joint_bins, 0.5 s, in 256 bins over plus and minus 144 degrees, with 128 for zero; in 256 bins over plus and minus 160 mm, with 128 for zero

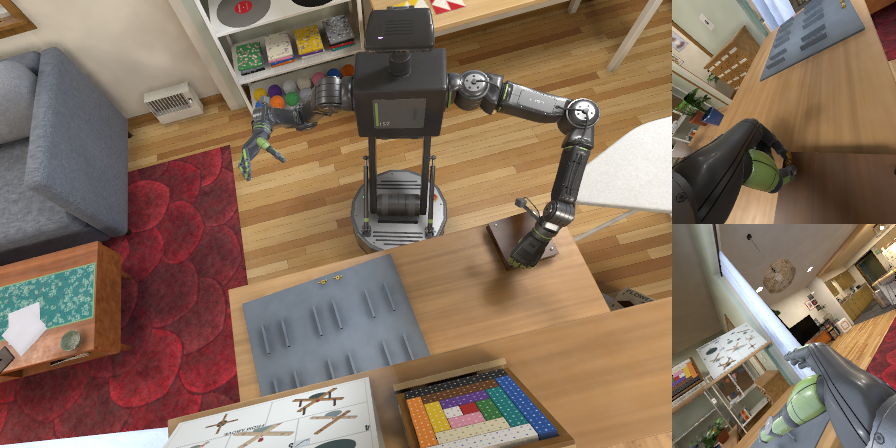R joints -24 26 72 142 86 -49 57, 316 -398 1211, 79 61 -8, 60 -73 32, 96, tips 15 -12 123, 21 106 124, 4 106 125, -13 107 122, -28 104 102. L joints 76 76 -90 92 104 -42 -31, 485 384 912, 0 0 -100, -79 61 0, 3, tips 17 -35 124, 16 -62 126, 7 -44 68, -9 -41 61, -21 -40 55. Torso joints 445. Base. Camera 940 12 2226, -39 -16 -91, -8 99 -14

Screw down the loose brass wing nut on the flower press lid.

128 128 128 128 128 128 128 255 128 128 128 128 128 128 128 128 128 128 128 128 128 128 128 127 114 135 103 142 94 75 4 128 128 128 128 127 128 127 128 130 128 128 130 128 128 129 128 128 128 128
